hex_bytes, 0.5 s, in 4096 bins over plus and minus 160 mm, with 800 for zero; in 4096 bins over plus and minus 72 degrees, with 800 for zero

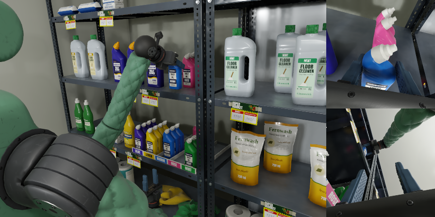R -96 643 1086, 0 -100 0, -63 0 -77, 55. L 48 163 1163, 56 45 69, 77 0 -63, 55. Base. Camera 642, -2 29 96, 100 6 0

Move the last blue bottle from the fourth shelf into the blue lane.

7FF8048038008008007FA42C6FA6557FB7F6800972800800800
